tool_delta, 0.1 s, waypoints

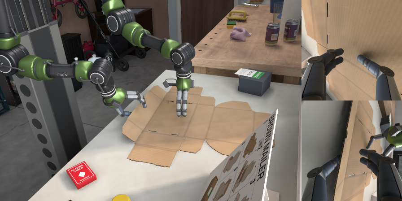R -94 549 921, 71 64 29, 67 -74 1, 42, tips 0 -31 146, 12 27 147, -12 27 147. L 83 580 916, -11 85 -51, 18 52 83, 33, tips 0 22 143, 12 -28 146, -12 -28 146. Base. Camera 607, -4 49 87, 100 8 0

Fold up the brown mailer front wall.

R508523499499500478499t500503499i500500499m500500500 L501500508500500500515t500515504i500500500m500500500 B500499500
